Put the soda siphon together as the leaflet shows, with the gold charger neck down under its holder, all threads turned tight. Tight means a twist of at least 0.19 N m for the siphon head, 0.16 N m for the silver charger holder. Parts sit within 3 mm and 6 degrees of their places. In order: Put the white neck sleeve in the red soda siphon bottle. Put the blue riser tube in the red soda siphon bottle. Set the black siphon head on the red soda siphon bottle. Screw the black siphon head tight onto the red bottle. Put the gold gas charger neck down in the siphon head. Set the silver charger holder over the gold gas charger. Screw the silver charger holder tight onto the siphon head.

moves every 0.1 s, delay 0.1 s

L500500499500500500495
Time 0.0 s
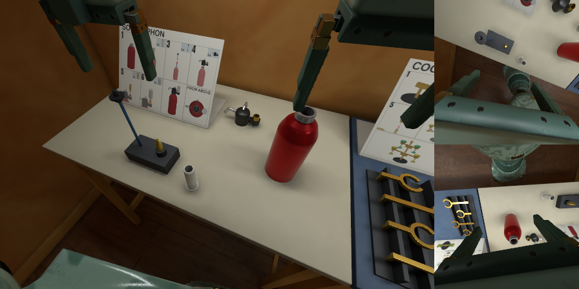C550 R540540292499600501402499522110e606503267 L460545324500600501597500477110e395507295

L502503499
R500500499 L504509498500499500487
L509519496500494500500
L514530494500487500481
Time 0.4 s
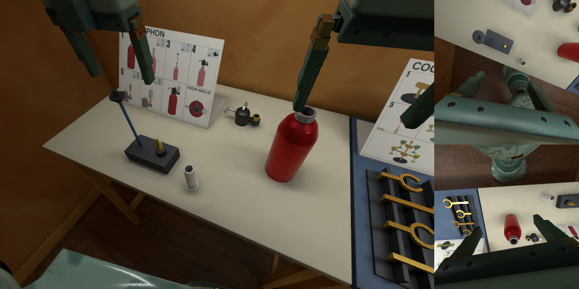C550 R540540292500600501402499522110e606503267 L461548323500600501598500479092e395508296

L519540493500478500500
L523548492500469500487
L525553491500463500500
L525554491500461499500
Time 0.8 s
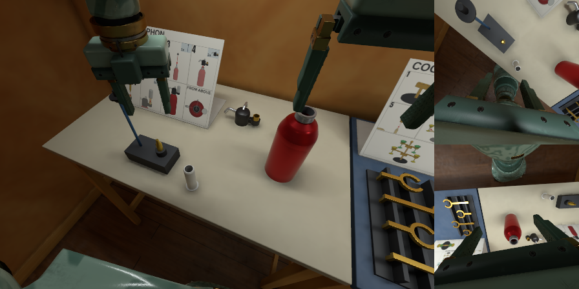C550 R540540292500600501402499522110e607503267 L470567320499600500599501516060e399511301

L523553491501462499500
L521551492501465500500
L517545493500473499500
L513537495500483499500
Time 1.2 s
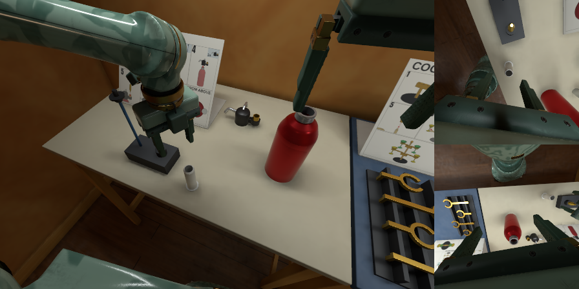C550 R540540292500600501402499522110e606503267 L479590317499600500577501564060e409515309

L507528497501491499500
L503519498
L501511499
L500504500500500500500
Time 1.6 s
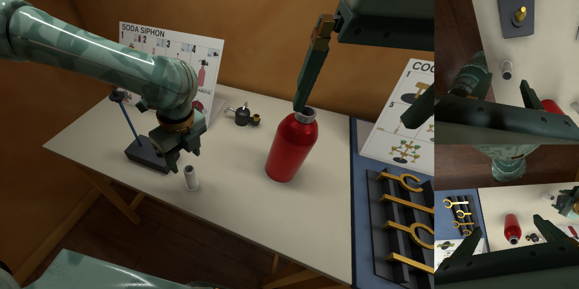C550 R540540292500600501402499522110e606503267 L482601316500600500568500573060e414520313

hold
hold
L500500499e497503500
L501504499e501507502
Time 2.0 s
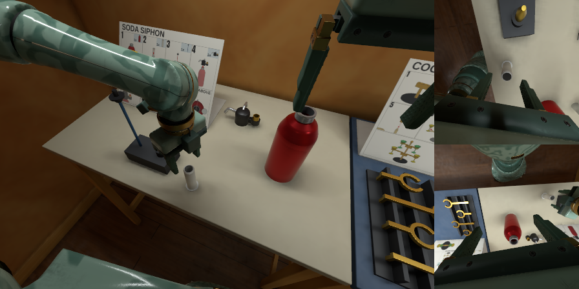C550 R540540292499600501403499522110e606503267 L482601316500600500568500573060e414521313

L502510499
L503518499
R500500499 L502525498
L501524499
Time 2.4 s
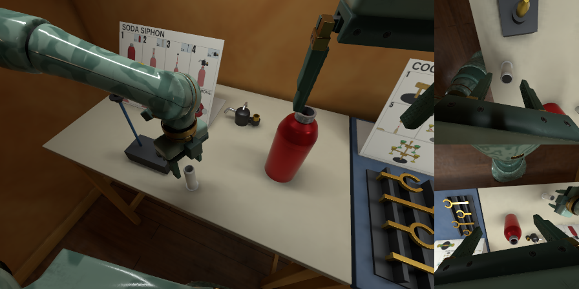C550 R540540292499600501403499522110e606503267 L483607316500600500568500573060e416525315

L500520500
L500514500
L500510499
hold
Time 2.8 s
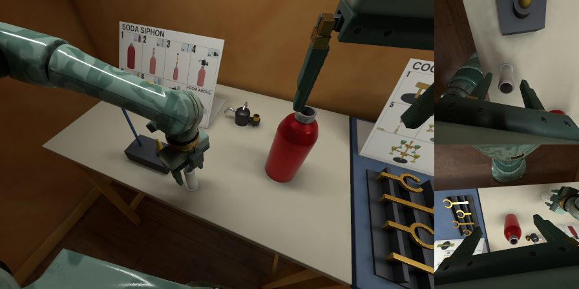C550 R540540292499600501403499522110e606503267 L484615316500600500568500573060e417530316

hold
hold
L500500500500500500460
L500500500500500500460
L500500499500500500465
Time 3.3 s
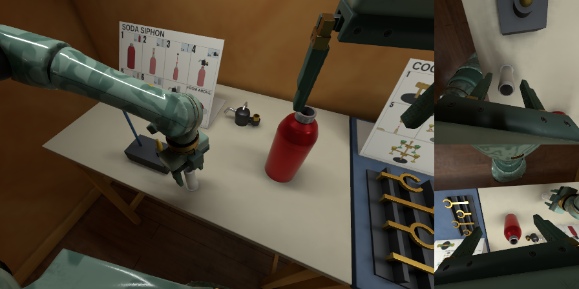C550 R540540292499600501402499522110e606503267 L483616316500600500568500573049e417531316

hold
hold
hold
R505501496500501501496 L500492500
R512503492501503503486 L501483500500500499500
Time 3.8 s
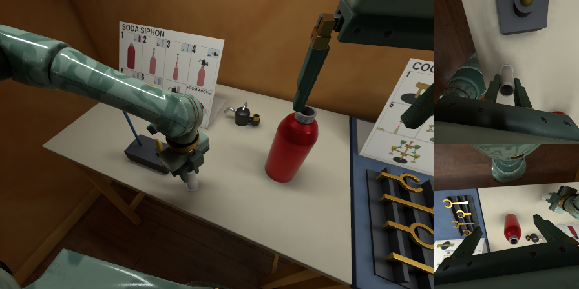C550 R540540292499600501402499522110e606503267 L483616315500600500568500573028e417531316

R518504488502508511500 L505468499499498497500
R522505485503515519493 L512456498498497494500
R522505486502520525500 L522447496496494486500
R520504488500523530492 L529442495493490478500
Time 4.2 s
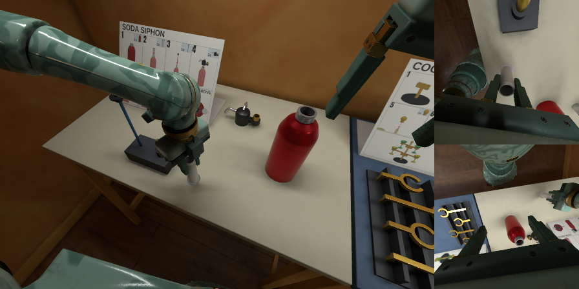C550 R547541288484599504407483534089e620512259 L486604315505600499567497574028e415524314

R518503490497523533500 L533440495490488474500
R518502492494522533492 L536440495488488472500
R519502494492520534500 L539440495487488471500
R520502497490518535493 L539440495486488472500
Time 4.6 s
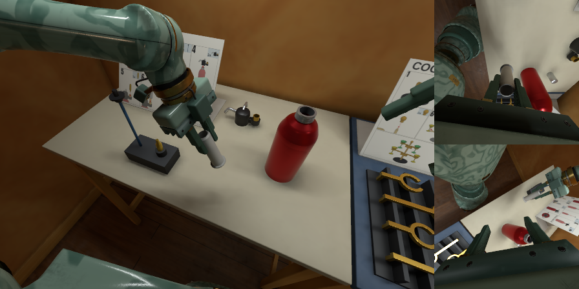C550 R556543284443581513441449562073e636532236 L499578313540591490551487585028e406521309

R519501504488516535500 L539439495484489472500
R518501512487514535500 L539439496484490472500
R512500520485511536500 L539440497484492473500
R506498525484509537500 L537442497484493475500
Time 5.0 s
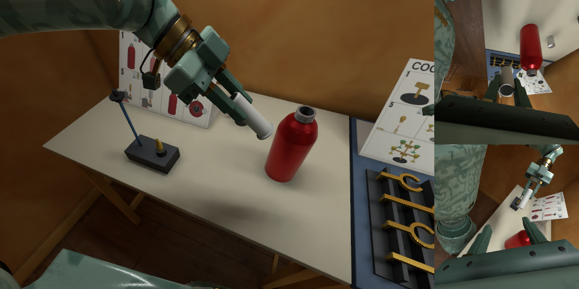C550 R564544286413546520489443581066e639539211 L516552311574565483531490594028e404523309

R499496527483506537500 L531451497488495482500
R493493527483503536497 L524462497493498489500
R486488524483499536497e499520529 L518472497496499494500
R480485521484497535497e497522531 L511482499
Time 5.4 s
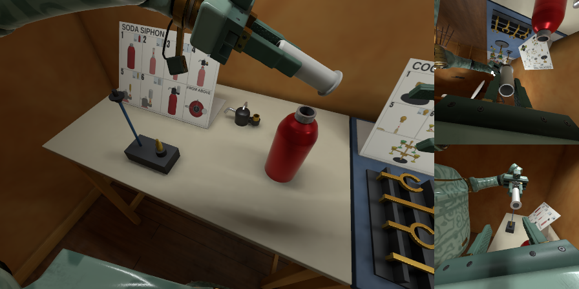C550 R565543295403506523519465592066e639545215 L528533310589541479523499597028e409523311

R476485516488496528500e495521530 L505492500
R475486511492496519500
R478488506496498510500
R483491502499499504500
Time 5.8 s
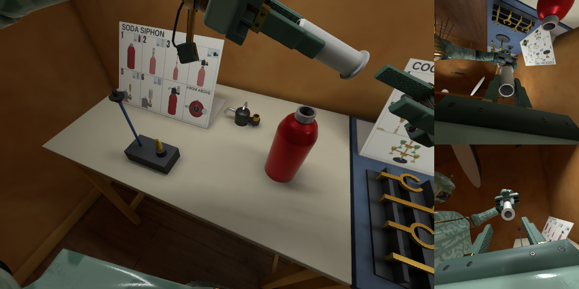C550 R556537304409466521523498597063e637553227 L533527310590538479523500597028e412521312

R491495500
hold
R499499499500500500500
hold
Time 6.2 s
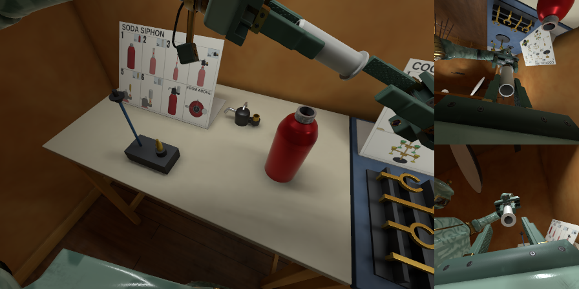C550 R551535305410463521523500597063e636555230 L533527310590538479523500597028e412521312

L499499499
hold
hold
hold
R500499499
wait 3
R495499502
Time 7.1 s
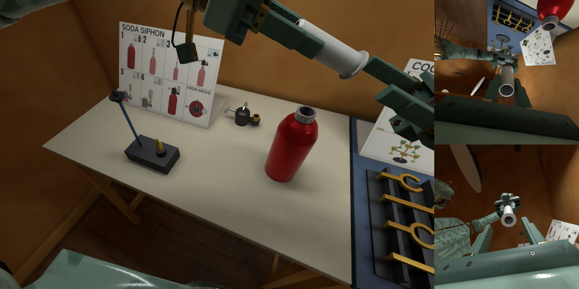C550 R551535305410463521523500597063e636555230 L532527310590538479523500597028e412521312

R490498504
R487496505500500501500
R486494505
R487494503
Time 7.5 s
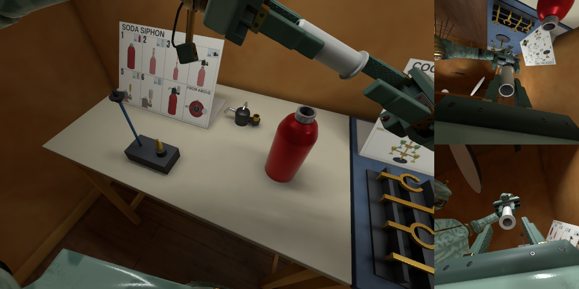C550 R547534307410462521523500597063e635556233 L532527310590538479523500597028e412521312

R490496502
R495498501
R499499500
hold
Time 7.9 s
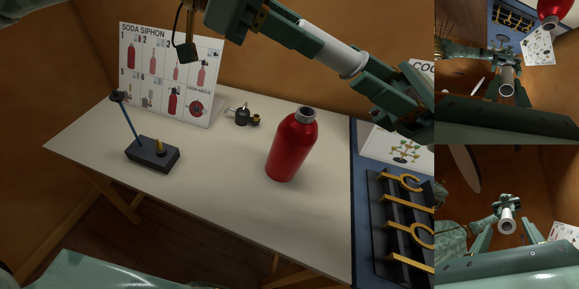C550 R544532308410462521523500597063e634557236 L532527310590538479523500597028e412521312

R500500499500500500460
hold
hold
hold
hold
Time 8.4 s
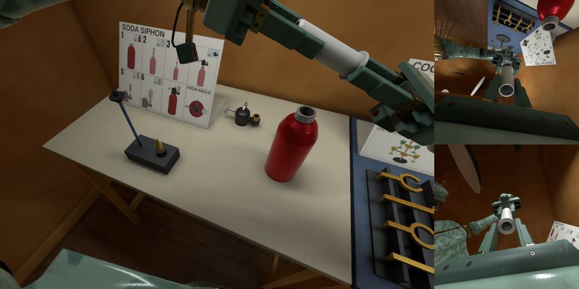C550 R544532308410462521523500597037e634557236 L532527310590538479523500597028e412521312

hold
L500499500500500500526
hold
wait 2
R503500499 L497499500
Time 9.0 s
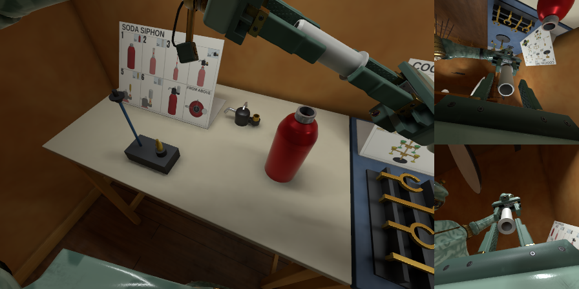C550 R544533308410462521523500597037e634557236 L532527310590538479523500597054e412521312

R509503498 L491496501
R511505501502501493500 L483493503
R508505507505502483500 L476489505
R503505513507502474500 L467488508501500501497
